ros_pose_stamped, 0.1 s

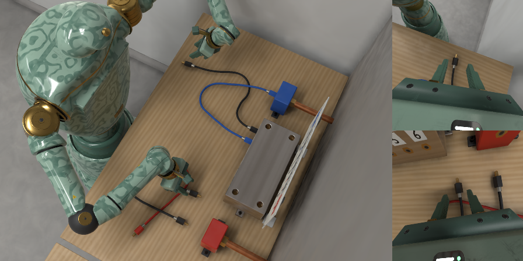R 517 -134 883, 48 5 -88, 10 -99 0, 44. L 297 342 950, -54 -7 -84, -12 99 0, 44. Base. Camera 708 -504 2415, -16 35 -92, 88 47 2
right_pose: {position: {x: 0.5173, y: -0.1338, z: 0.8832}, orientation: {x: -0.967, y: -0.050, z: -0.250, w: 0.013}}
right_gripper: {position: 0.0436}
left_pose: {position: {x: 0.2974, y: 0.3423, z: 0.9501}, orientation: {x: 0.059, y: -0.956, z: 0.019, w: 0.285}}
left_gripper: {position: 0.0441}
base: {forward: 0.0000, left: 0.0000, turn_left: 0.000}

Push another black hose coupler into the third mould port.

right_pose: {position: {x: 0.5195, y: -0.1340, z: 0.8789}, orientation: {x: -0.967, y: -0.049, z: -0.250, w: 0.010}}
left_pose: {position: {x: 0.2974, y: 0.3422, z: 0.9499}, orientation: {x: 0.059, y: -0.956, z: 0.018, w: 0.286}}
base: {forward: -0.0002, left: 0.0000, turn_left: 0.000}
